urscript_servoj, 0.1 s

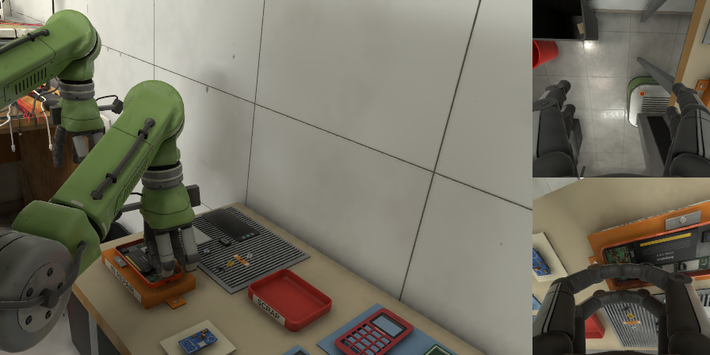R joints -33 -12 56 68 110 149 73, 434 -9 769, 5 -13 -99, 24 96 -11, 0, tips 18 -6 131, 18 6 131, -18 5 129, -18 -5 129. L joints 17 -37 93 56 58 -145 131, 422 299 826, 0 0 -100, 0 -100 0, 126, tips 18 74 147, 18 -74 147, -18 -74 147, -18 74 147. Torso joints 613. Base. Camera 103 -520 1205, 65 65 -40, 73 -67 10
servoj([-0.5786, -0.2135, 0.9828, 1.1829, 1.9263, 2.5980, 1.2688]) # right
rq_move(255) # right
set_thumb([0.018, -0.006, 0.131]) # right
set_index([0.018, 0.006, 0.131]) # right
set_middle([-0.018, 0.005, 0.129]) # right
set_ring([-0.018, -0.005, 0.129]) # right
servoj([0.2894, -0.6525, 1.6231, 0.9754, 1.0067, -2.5292, 2.2888]) # left
rq_move(0) # left
set_thumb([0.018, 0.074, 0.147]) # left
set_index([0.018, -0.074, 0.147]) # left
set_middle([-0.018, -0.074, 0.147]) # left
set_ring([-0.018, 0.074, 0.147]) # left
set_torso([0.613])
set_base([0.000, 0.000, 0.0000])

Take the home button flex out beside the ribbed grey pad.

servoj([-0.5775, -0.2147, 0.9956, 1.1754, 1.9170, 2.6091, 1.2601]) # right
set_thumb([0.018, 0.006, 0.121]) # right
set_index([0.018, -0.012, 0.117]) # right
set_middle([-0.018, -0.013, 0.117]) # right
set_ring([-0.018, 0.012, 0.118]) # right
servoj([0.2892, -0.6514, 1.6220, 0.9749, 1.0062, -2.5286, 2.2886]) # left
set_base([0.000, 0.000, 0.0001])
